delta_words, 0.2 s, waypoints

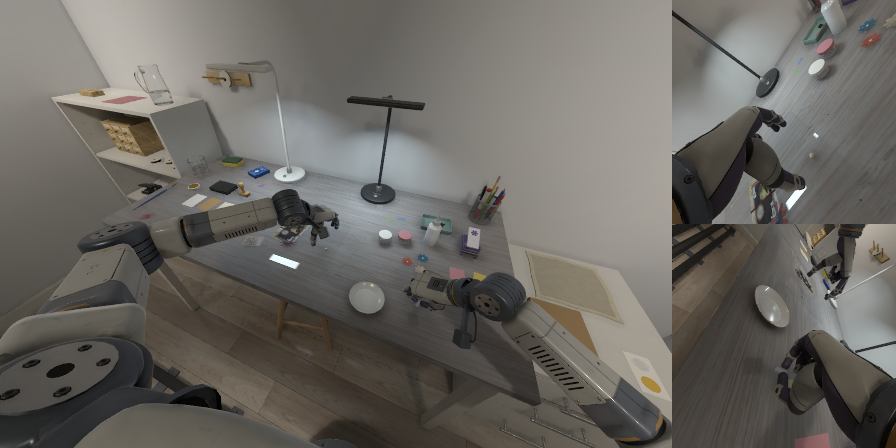R 225 565 322, 7 97 22, -79 -8 60, 0, tips 18 35 106, 19 56 108, 7 44 68, -10 41 60, -22 40 55. L -38 510 537, -2 98 18, -68 12 -73, 85, tips 16 4 124, 24 -97 126, 6 -97 125, -10 -40 66, -22 -39 60. Base. Camera 586, 0 66 75, 100 0 0

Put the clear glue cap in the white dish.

R right 1 up 2 near 1 tipaway 20 cw 1 tipright 18t500502499i500498499m500500501r500499500l500500500 L right 1 tipaway 0 open 1i500499499m500500500r500500500l500500500 B500500500
